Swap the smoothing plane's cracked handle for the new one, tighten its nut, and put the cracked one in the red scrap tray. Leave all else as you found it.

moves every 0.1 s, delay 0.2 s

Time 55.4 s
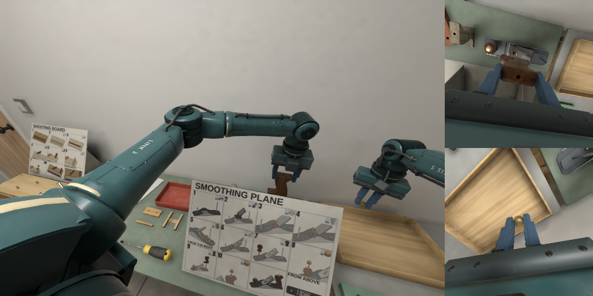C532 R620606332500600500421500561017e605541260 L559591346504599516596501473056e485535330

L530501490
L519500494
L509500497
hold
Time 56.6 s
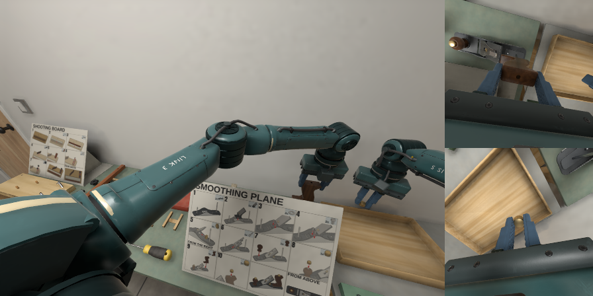C532 R620606332500600500421500561017e605541260 L577596343504598517597500474056e501540320

L500505500
hold
hold
hold
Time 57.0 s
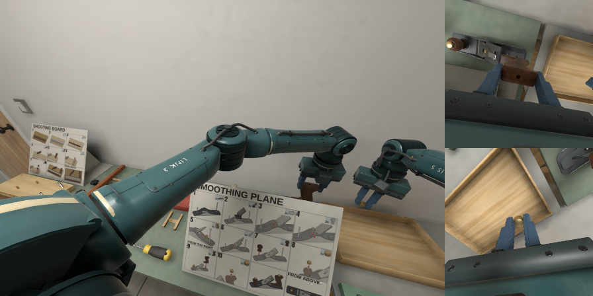C532 R620606332500600500421500561017e605541260 L577599344504598517597500474056e501542320

L500513500
L500527500e503510498
L500535500e503514497
L500536500
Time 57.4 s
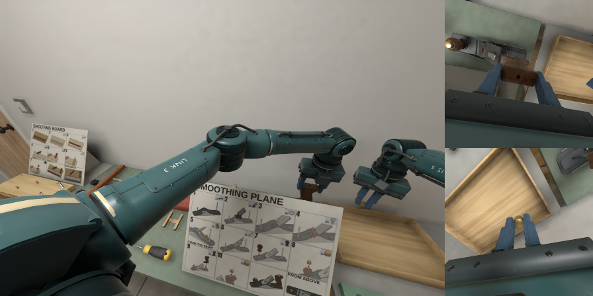C532 R620606332500600500421500561017e605541260 L577603344504598517597500474056e501544320

L499534500
L499528500
L499520500
L499514500
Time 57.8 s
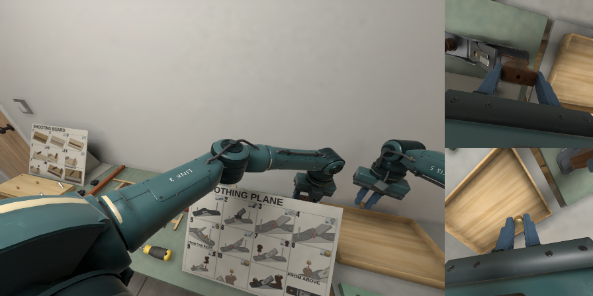C532 R620607332500600500421500561017e605541260 L577618344505598517597500474056e502552318

L499510501
L499509501
hold
hold
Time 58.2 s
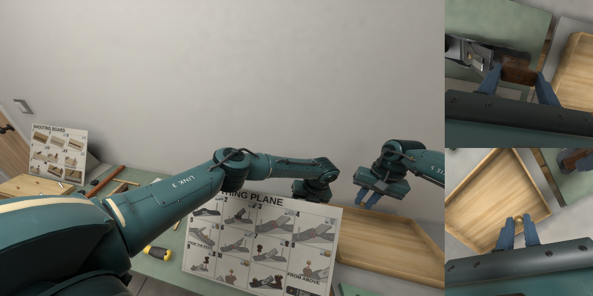C532 R620607332500600500421500561017e605541260 L577624344505598517597500474056e503555316

hold
L499501501500500500514
hold
hold
hold
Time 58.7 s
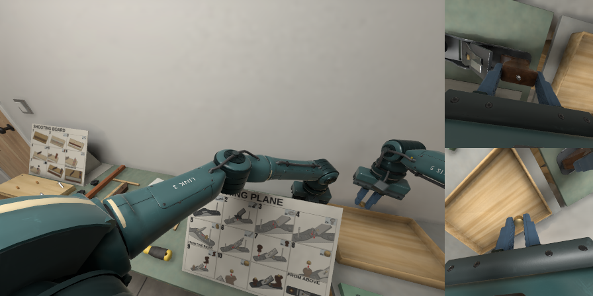C532 R620607332500600500421500561017e605541260 L577625344505598517597500474062e503555316

L500493498
L500481496
R493500502500498500500 L498470496
R482501504500494499500 L495464496
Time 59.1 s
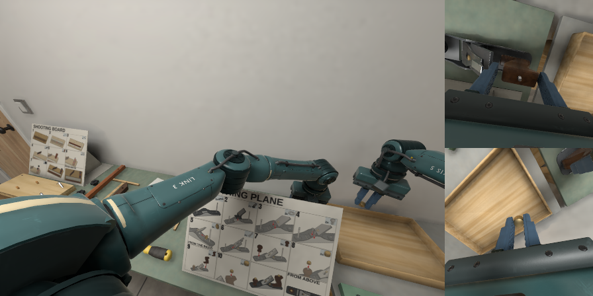C532 R620607332500600500421500561017e605541260 L577623343505598517597500474070e502553318

R467503508500490499500 L483468501497491501500e482479515
R454504512500486500500e490499510 L465479510492477501500e473485521
R446505515500483501500e483498515 L452488518489468501500e462493524
R443505515500482500500 L446494521488465500500e454498524
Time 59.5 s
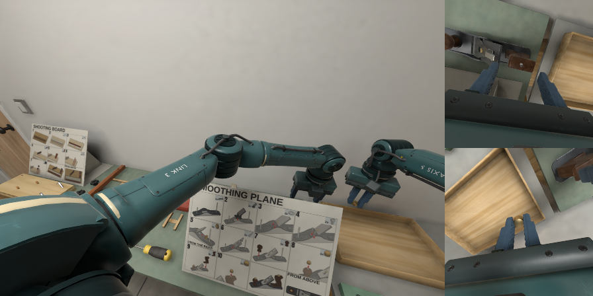C532 R610607335501600500414501552017e602540262 L571609343503599515599500484070e494545325

R447505513500483500500 L445497521487464498500e448501523
R455504511500485500500 L446500520488464496500e444503520
R465504509500489501500 L446503520489465496500e441506515
R477501507500493501500 L448504520490465494500e441508510
